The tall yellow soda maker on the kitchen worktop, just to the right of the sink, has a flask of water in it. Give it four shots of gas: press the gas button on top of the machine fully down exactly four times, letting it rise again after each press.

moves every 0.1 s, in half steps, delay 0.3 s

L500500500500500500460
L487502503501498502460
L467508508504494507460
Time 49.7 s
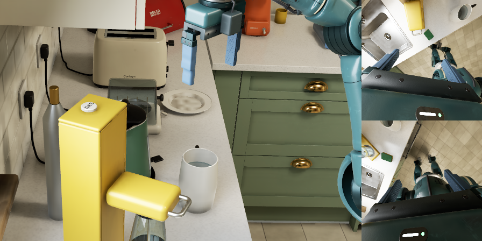C530 R598624567500600500568500573110e664595591 L518616496500600500567500574110e583597510

L443516515507490512460
L425520520510488517460
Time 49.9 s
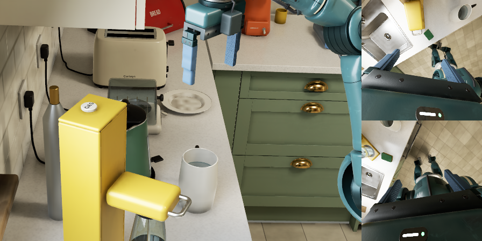C530 R598624567500600500568500573110e664595591 L518616496500600500567500574103e583597510

L410524523514486520460
L401530525515482522460e459516492
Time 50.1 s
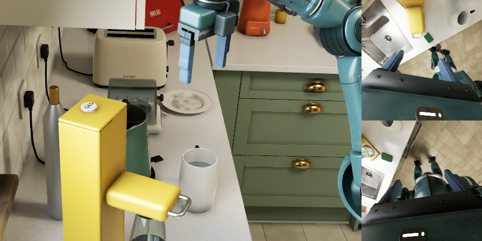C530 R598624567500600500568500573110e664595591 L514617497496600502565501576085e582597510

L399534526515482524460e460518494
L399534526515482524460e461520499
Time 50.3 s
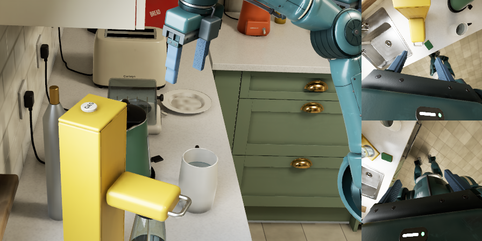C530 R598624567500600500568500573110e664595591 L505619500489599506561502579067e578599510

L403536525515482522460
L408534522513484522465
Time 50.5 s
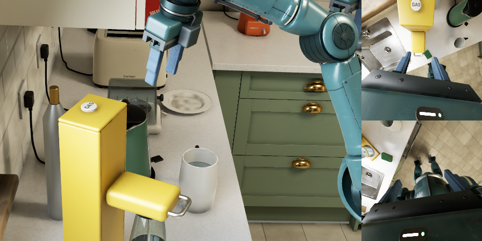C530 R598624567500600500568500573110e664595591 L494623502480597511555502583049e573601509

L419532521512486519500
L434528519510488517500
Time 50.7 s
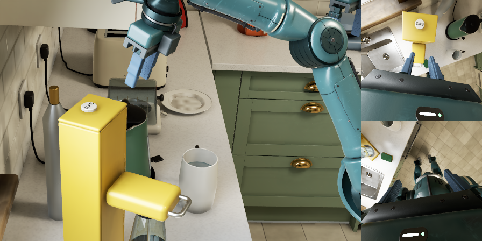C530 R598624567500600500568500574110e664595591 L483627505471595514549502587031e568603508

L447522514509490515500
L463516509506494510500
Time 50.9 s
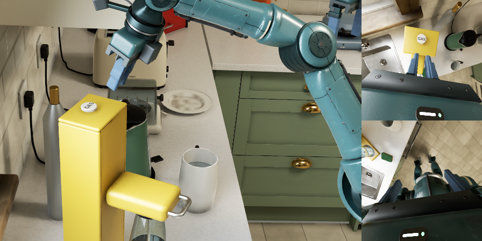C530 R598624567500600500568500574110e664595591 L473630507463592516544501590013e564606509

L478510505502496507500
hold
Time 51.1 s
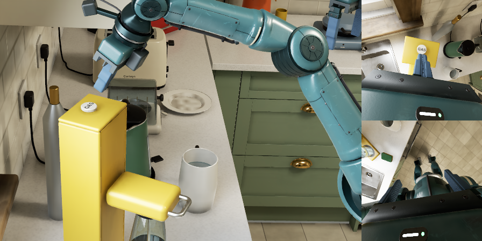C530 R598624567500600500568500573110e664595591 L466633509457589518540500592000e561608509

hold
hold
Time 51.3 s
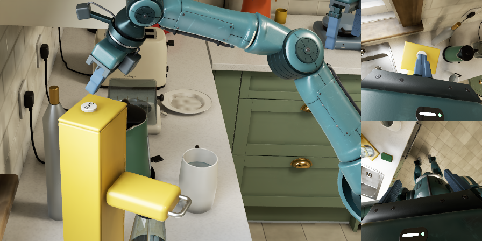C530 R598624567500600500568500573110e664595591 L463635510455587519538500593000e559610510

L500500500
L498504501
